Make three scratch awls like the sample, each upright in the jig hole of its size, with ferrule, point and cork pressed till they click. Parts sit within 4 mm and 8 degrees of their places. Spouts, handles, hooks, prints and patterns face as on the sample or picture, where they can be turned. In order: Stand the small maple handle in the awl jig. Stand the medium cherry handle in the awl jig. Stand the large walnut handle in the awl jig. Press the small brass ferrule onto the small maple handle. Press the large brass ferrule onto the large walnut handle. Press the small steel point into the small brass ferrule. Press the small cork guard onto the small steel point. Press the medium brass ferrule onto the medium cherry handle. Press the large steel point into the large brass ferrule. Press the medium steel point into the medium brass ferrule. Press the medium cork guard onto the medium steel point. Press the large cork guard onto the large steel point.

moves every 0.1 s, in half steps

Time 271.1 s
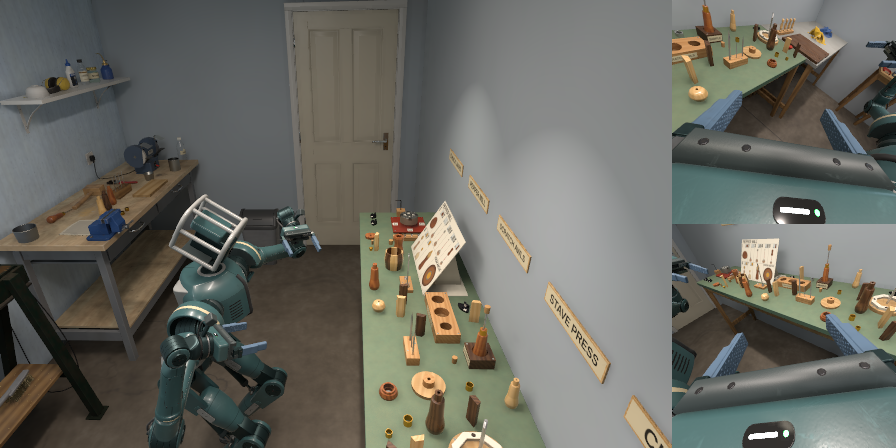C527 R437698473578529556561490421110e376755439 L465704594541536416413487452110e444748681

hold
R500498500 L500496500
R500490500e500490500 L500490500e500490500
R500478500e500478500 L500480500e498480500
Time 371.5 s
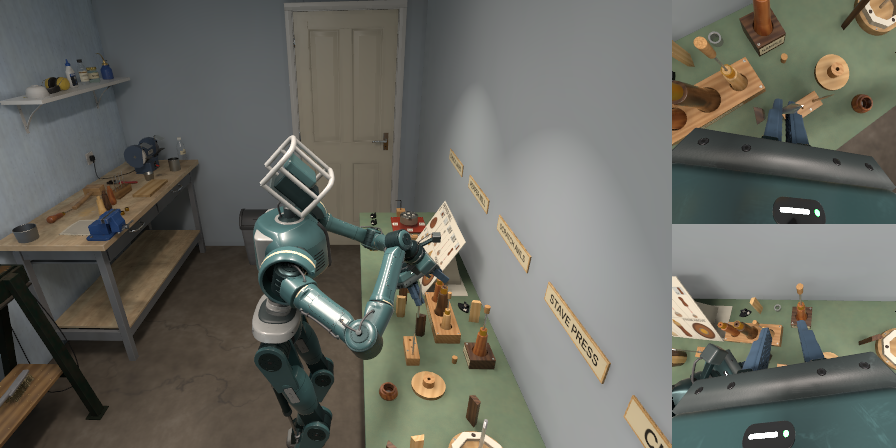C527 R578683519571568517523500403037e512686452 L569726543539583461429500429007e532709632

L567446567500484498500
L571454570500484500500
L573460570500484500500
L575468572500484500500
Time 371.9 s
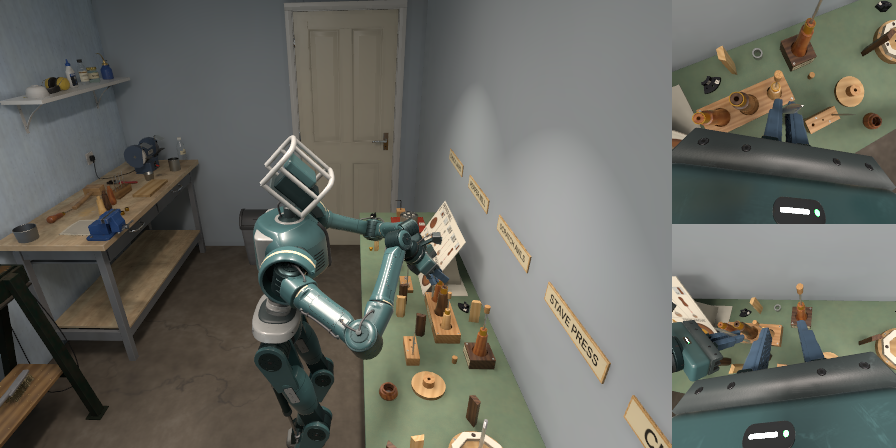C527 R578683519571568517523500403037e512686452 L585716558544583466438500421007e534702639

L569478570500484498500
L554494554500488498500
L537508535502492500500
L519508518
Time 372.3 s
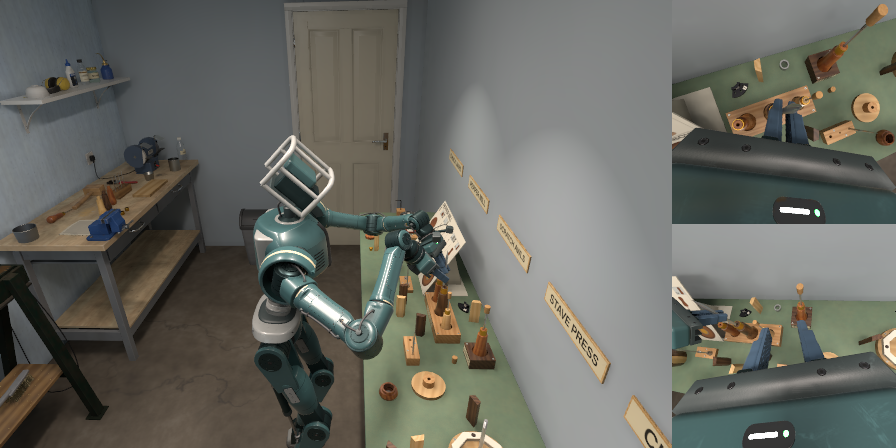C527 R578683519571568517523500403037e512686452 L596713569547583470445501416007e534700643

L506502506500498500500
L500500500
hold
hold
hold
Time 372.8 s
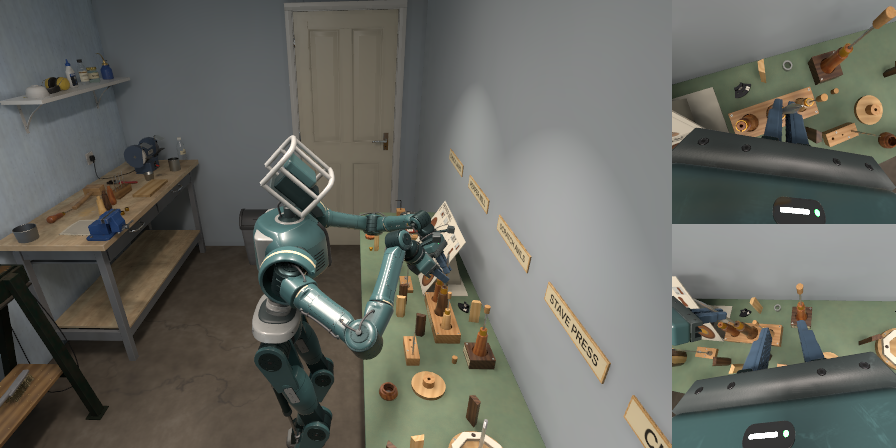C527 R578683519571568517523500403037e512686452 L597714570547583471446501416007e534700643

L498500500
L498500498
hold
hold
hold
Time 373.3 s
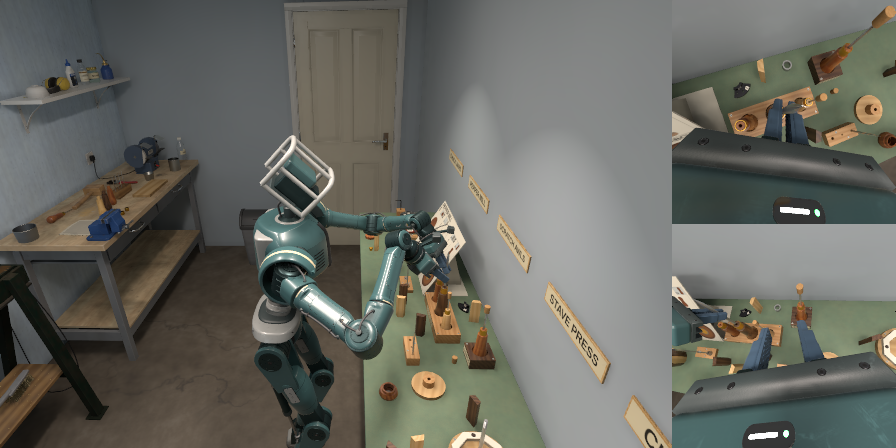C527 R578683519571568517523500403037e512686452 L597714570547583471446501416007e534700643

L498506502
L498512502
L500516502498500498500
L500518500
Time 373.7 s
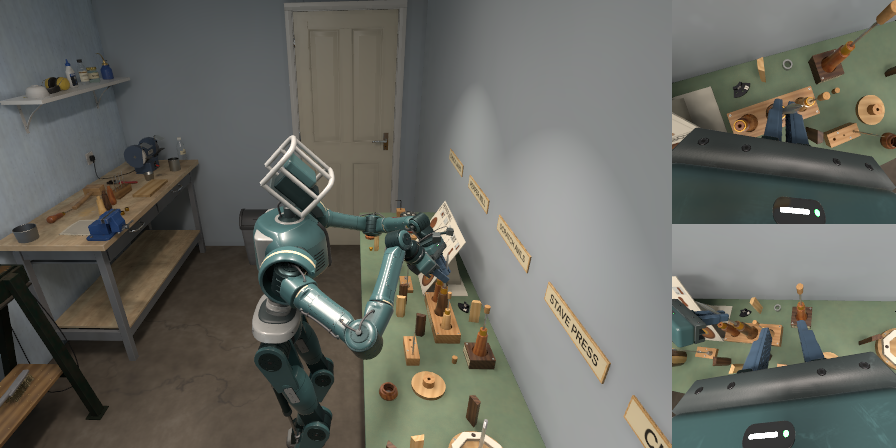C527 R578683519571568517523500403037e512686452 L597717570548583470446501416007e533701644

L500522500500500500500
L500522500
L500514500
hold
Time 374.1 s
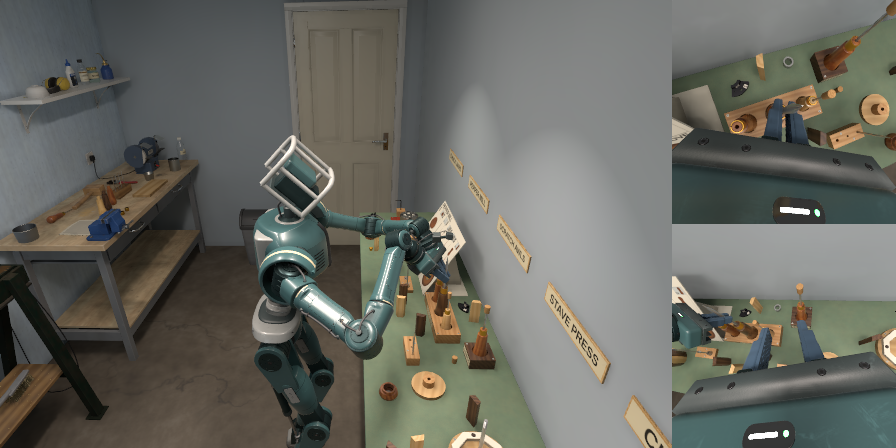C527 R578683519571568517523500403037e512686452 L597721570548583470446501416007e532703644

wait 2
L500500500
L500506500
L500520500
L500530500
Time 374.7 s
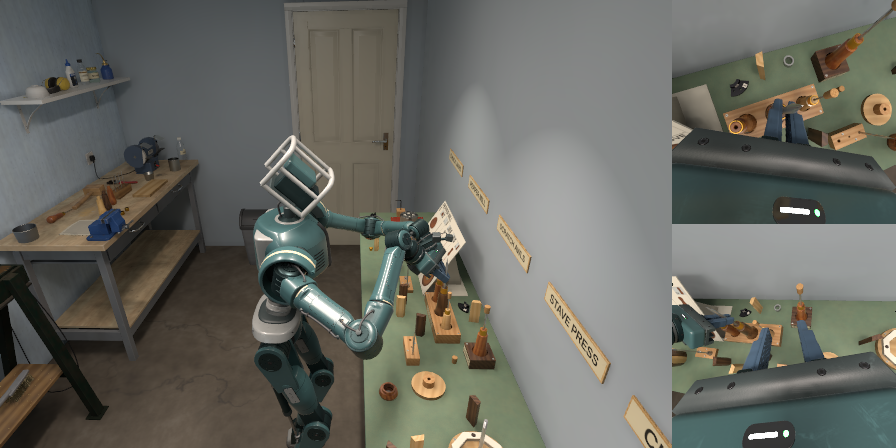C527 R578683519571568517523500403037e512686452 L597722570548583470446501416007e531704644

L500532500
L500532502
L500530502502500502500
L500526500e494516496
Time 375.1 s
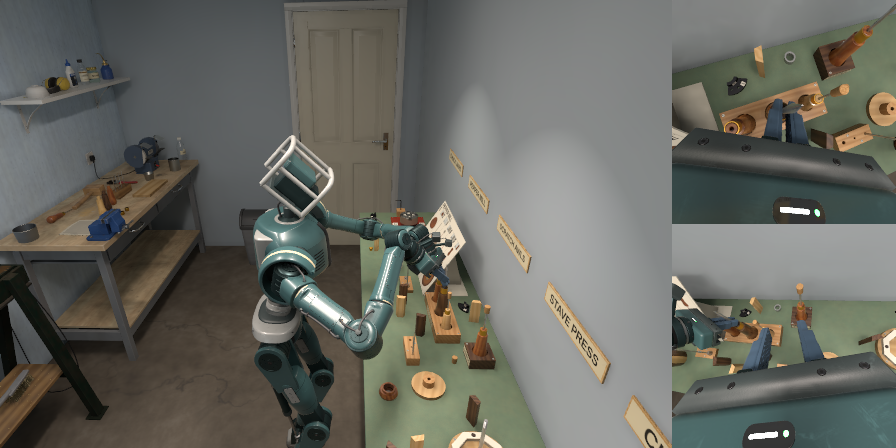C527 R578683519571568517523500403037e512686452 L597728570548583470446501416007e530707645

L498534502504500504500
L498540502
L500542502504500506500
L500544502
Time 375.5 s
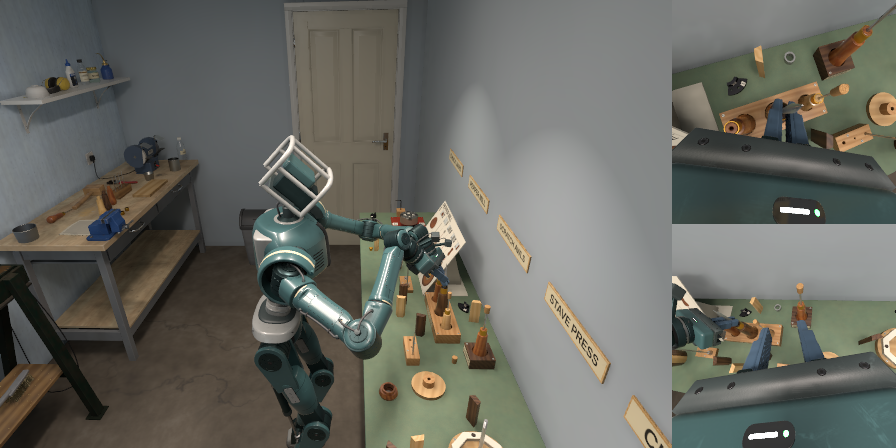C527 R577683519571568517523500403037e512686452 L597728570548582470446501416007e530708644

hold
L500536502
L500522502502500504500
L500508502502500502500
L500494500
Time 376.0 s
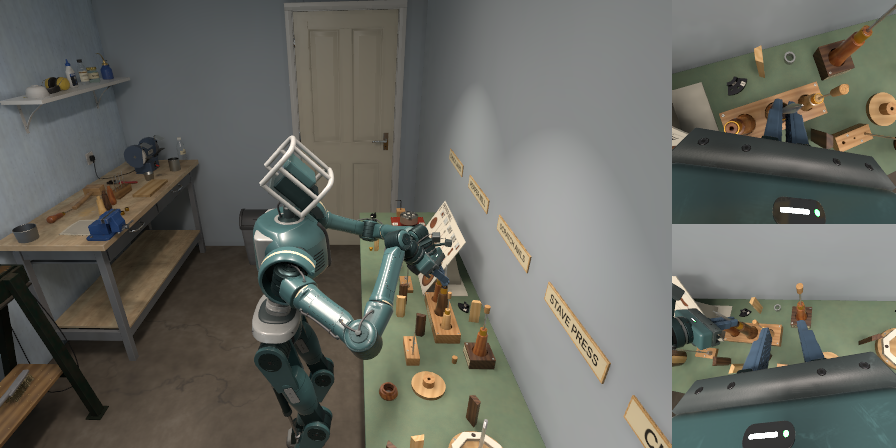C527 R578683519571568517523500403037e512686452 L597728570548582470446501416007e530708645

L500486500
L500486500500500500500
hold
hold
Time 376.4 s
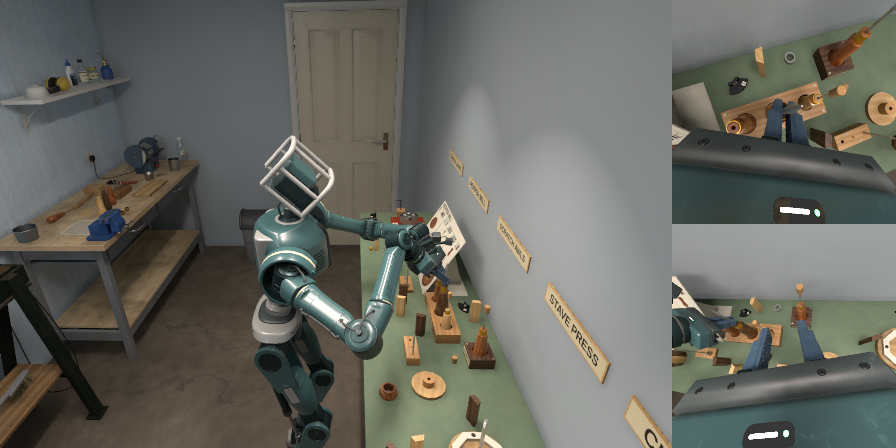C527 R578683519571568517523500403037e512686452 L597726570547583471446501416007e531707644

hold
L500504500
L500510500
L500510500
L498504500500500500516
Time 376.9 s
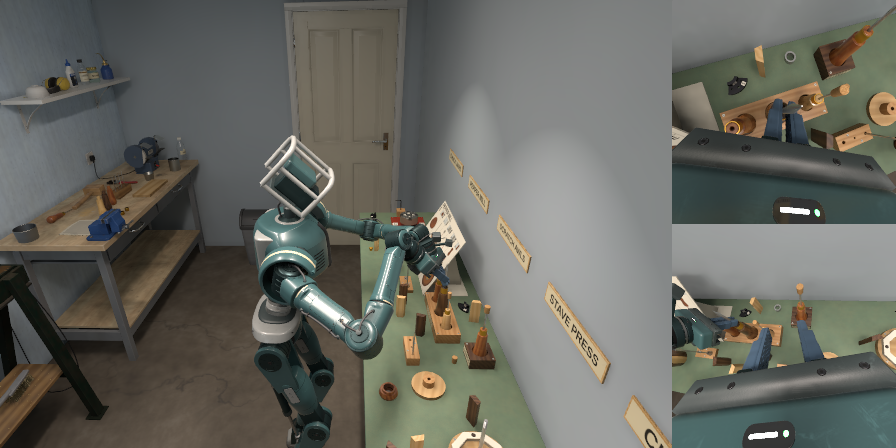C527 R578683519571568517523500403037e512686452 L597728570547583471446501416007e530707644

hold
L500500500
hold
hold
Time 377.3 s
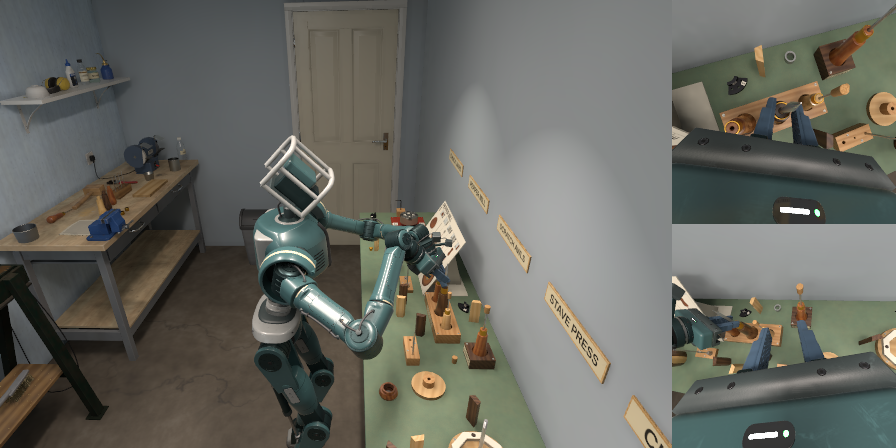C527 R578683519571568517523500403037e512686452 L597728570547583471446501416023e530707645

hold
hold
L490484505
L479466512
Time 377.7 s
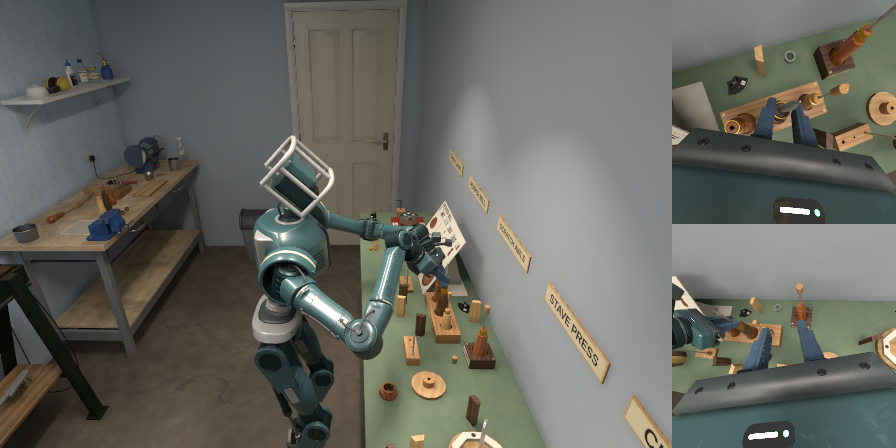C527 R578683519571568517523500403037e512686452 L597728570547583471446501416023e530707645

L475456518
L473458516
L469472506500502500500
L466490493500504500500
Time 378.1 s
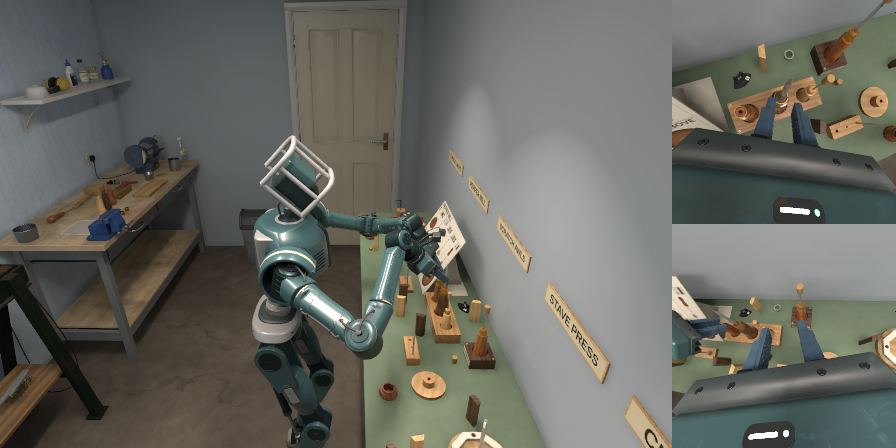C527 R578683519571568517523500403037e512686452 L590718573548583470446501416023e530704649

L458516475500508500500
L449536458498512500500
L442546443498514498500
L439546437498514498500
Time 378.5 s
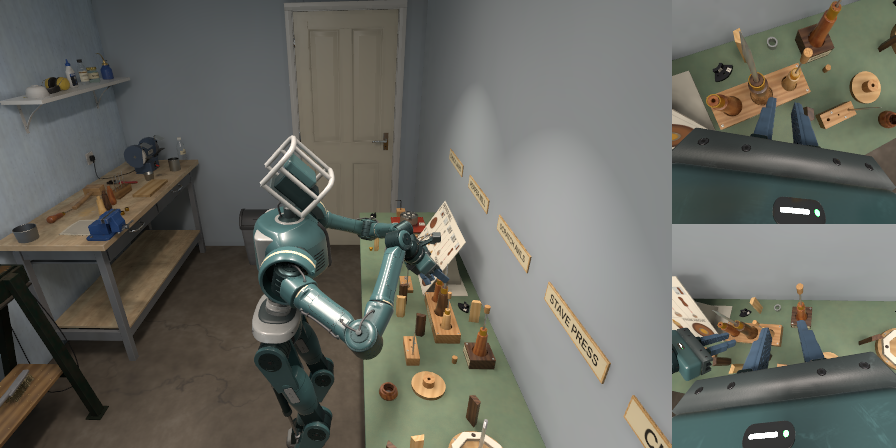C527 R578683519571569517523500403037e512686452 L579724565546582466439501420023e528709648

L437542431498514500500
L437538427500514500500
L440532425500514500500
L440526423498514500500
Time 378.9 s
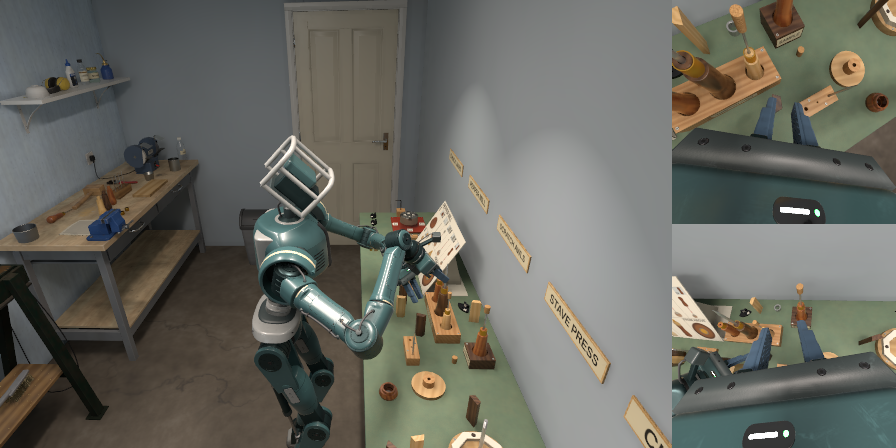C527 R578683519571569517523500403037e512686452 L568732552543582461432501426023e528715639

L442522417498514500500
L446518416498514498500
L458522419498512498500
L474530426498512500500
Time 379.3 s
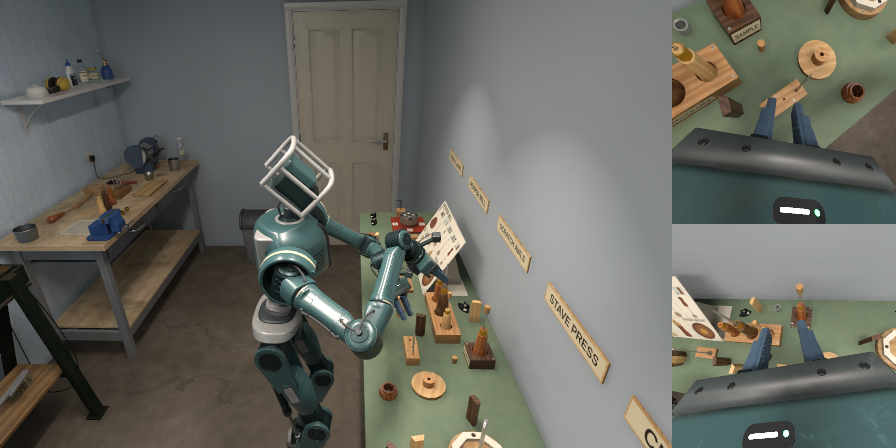C527 R578683519571568517523500403037e512686452 L555737531539581456424501435023e528718626

L490536445500510500500
L501534466500508500500
L503522484
hold
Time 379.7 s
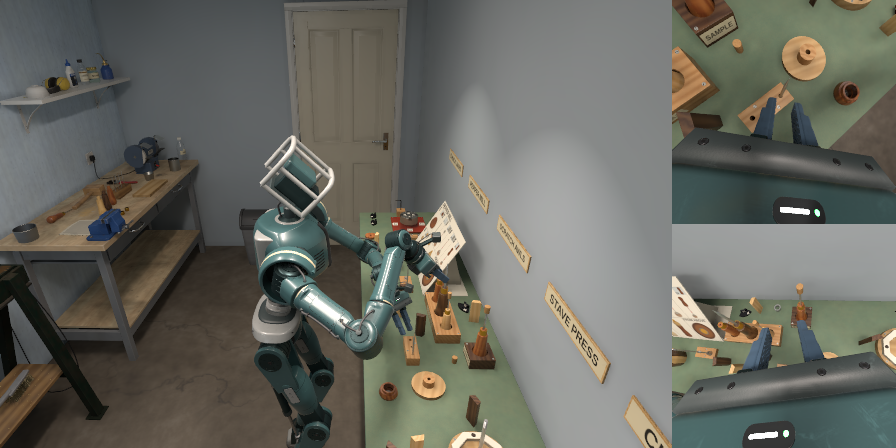C527 R578683519571568517523500403037e512686452 L554744523536581454421501439023e527720620

hold
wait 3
L502498502
hold
hold
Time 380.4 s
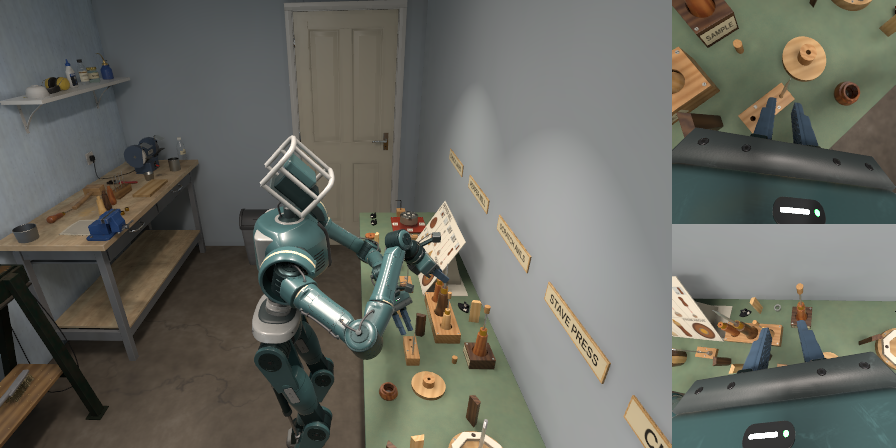C527 R578683519571568517523500403037e512686452 L554744523536581453421500439023e527720621

hold
L507512492
L513524485498500498500
L516532479
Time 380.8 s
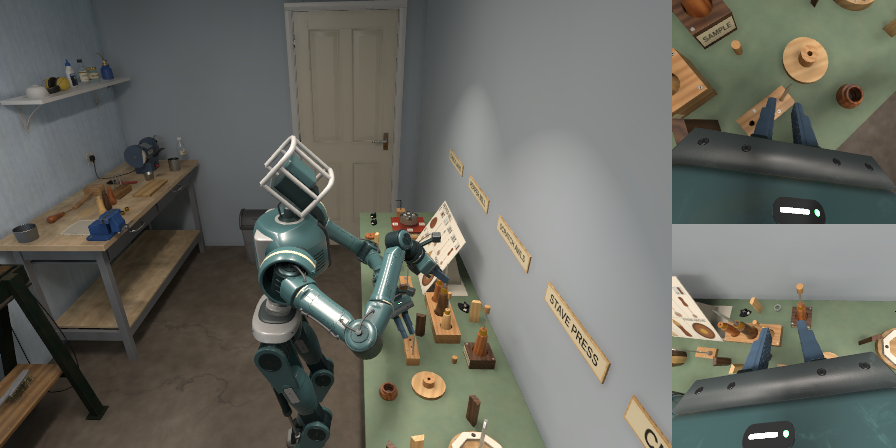C527 R578683519571568517523500403037e512686452 L556747521537580453421501439023e526721620

L516534479
L516532479
L515528483
L511524485
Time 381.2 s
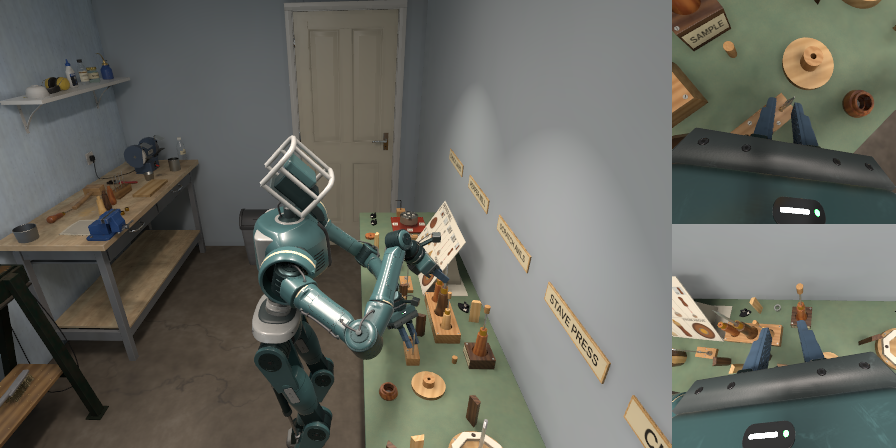C527 R578683519571568517523500403037e512686452 L559754517537580453421501439023e525722616

L507518489
L504510494
hold
hold
L498500500500500500477
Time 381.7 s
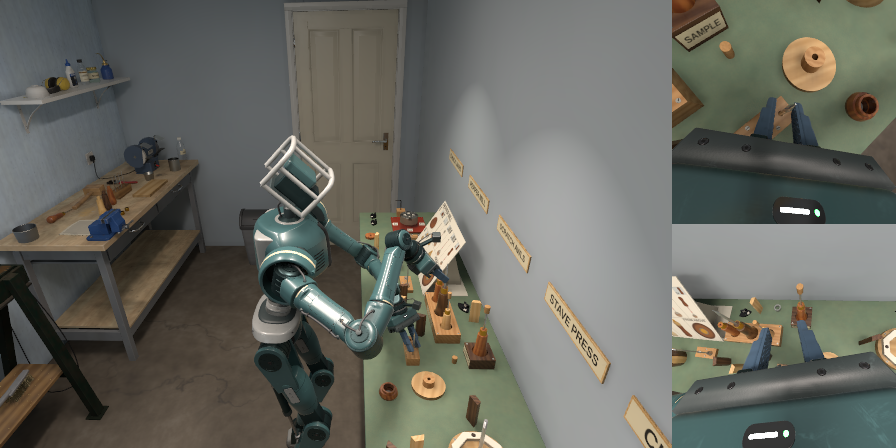C527 R578683519571568517523500403037e512686452 L560756516537580453421501439023e525722615

hold
L500500500
hold
hold
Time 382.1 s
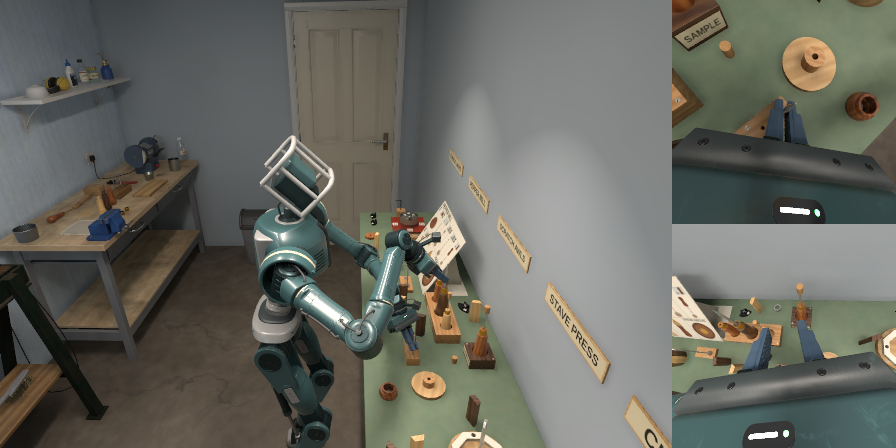C527 R578683519571568517523500403037e512686452 L560756516537580453421501439005e525722615

hold
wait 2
L500480500
L500460500
L500448502500498500500
